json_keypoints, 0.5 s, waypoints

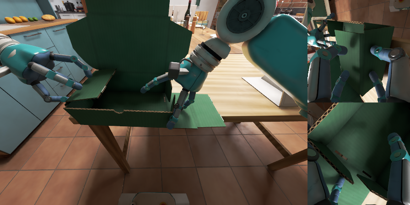R 386 -36 810, 3 50 -86, 100 -5 0, 126, tips 0 -93 110, 72 0 124, 0 100 104, -52 0 123. L 380 191 862, 0 -80 -60, -69 44 -58, 60, tips 0 37 123, 36 0 123, 0 -36 122, -40 0 123. Base. Head 0 43. Camera 160 0 1012, 73 0 -68, 0 -100 0
{"right": {"points": [382.3, -96.3, 913.8, 312.5, -32.1, 810.1, 458.5, -39.4, 810.3], "thumb": [0.0, -93.4, 110.3], "index": [72.1, 0.0, 123.6], "middle": [0.0, 100.5, 104.2], "ring": [-51.6, 0.0, 122.8]}, "left": {"points": [380.6, 286.5, 934.7, 352.7, 208.3, 839.2, 408.1, 173.3, 885.3], "thumb": [0.0, 37.4, 122.6], "index": [36.1, 0.0, 122.9], "middle": [0.0, -36.1, 122.5], "ring": [-40.0, 0.0, 123.0]}, "base": [0.0, 0.0, 0.000], "head": [0.001, 0.750]}

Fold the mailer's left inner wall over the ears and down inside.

{"right": {"points": [380.2, -97.4, 909.1, 313.4, -30.5, 805.2, 459.3, -38.2, 809.2], "thumb": [0.0, -89.8, 113.8], "index": [71.7, 0.0, 123.8], "middle": [0.0, 96.5, 108.1], "ring": [-56.6, 0.0, 122.3]}, "left": {"points": [380.5, 291.4, 928.2, 350.5, 213.8, 831.8, 409.1, 176.6, 881.0], "thumb": [0.0, 40.1, 122.7], "index": [39.5, 0.0, 122.8], "middle": [0.0, -39.6, 122.5], "ring": [-39.0, 0.0, 123.1]}, "base": [0.1, 0.0, 0.000], "head": [0.000, 0.749]}
